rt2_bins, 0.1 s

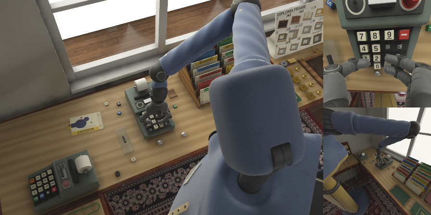R 458 -455 79, 5 5 -100, -71 -70 -7, 35, tips 0 -30 159, 15 28 160, -15 27 160. Base. Camera 140 209 1357, 21 -50 -84, -90 -44 3

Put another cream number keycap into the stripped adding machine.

0 132 129 136 128 128 124 196 128 128 128 128 128 128 128 128 128 128 128 128
